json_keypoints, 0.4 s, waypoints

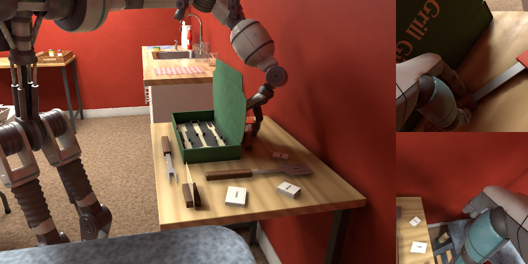R 593 90 494, 0 0 -100, 100 0 0, 119, tips 21 -14 152, 30 130 154, 6 130 155. L 536 553 24, 15 -12 -98, 92 38 10, 23, tips 21 -36 153, 29 -79 154, 6 -80 154. Base. Camera 956 -531 502, -49 79 -38, 85 52 -1
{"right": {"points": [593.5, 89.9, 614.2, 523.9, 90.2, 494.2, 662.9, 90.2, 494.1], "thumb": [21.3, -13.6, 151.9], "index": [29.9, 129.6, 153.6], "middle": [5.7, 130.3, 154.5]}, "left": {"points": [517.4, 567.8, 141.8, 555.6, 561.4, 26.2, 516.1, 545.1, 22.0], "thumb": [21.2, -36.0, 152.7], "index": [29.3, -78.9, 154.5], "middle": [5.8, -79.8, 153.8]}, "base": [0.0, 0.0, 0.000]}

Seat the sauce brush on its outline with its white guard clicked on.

{"right": {"points": [594.2, 91.0, 614.2, 524.6, 91.1, 494.2, 663.6, 91.0, 494.2]}, "left": {"points": [517.2, 569.1, 138.9, 549.7, 560.1, 22.8, 524.1, 549.3, 19.9], "thumb": [24.5, -65.7, 142.2], "index": [29.3, -56.7, 147.4], "middle": [6.0, -71.2, 150.3]}, "base": [0.5, 0.4, 0.000]}
